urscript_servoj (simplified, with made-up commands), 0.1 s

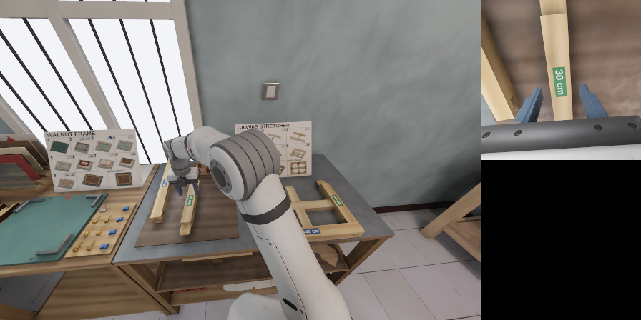R joints -52 34 83 0 63 37, 431 470 94, -1 -1 -100, 26 -97 0, 55. Torso joints 412. Base. Camera 9 166 618, 79 15 -60, 18 -98 0
servoj([-0.9013, 0.5909, 1.4548, 0.0044, 1.1054, 0.6375])
rq_move(127)
set_torso([0.412])
set_base([0.000, 0.000, 0.0000])

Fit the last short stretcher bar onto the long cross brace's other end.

servoj([-0.9029, 0.5931, 1.4503, 0.0074, 1.1044, 0.6370])
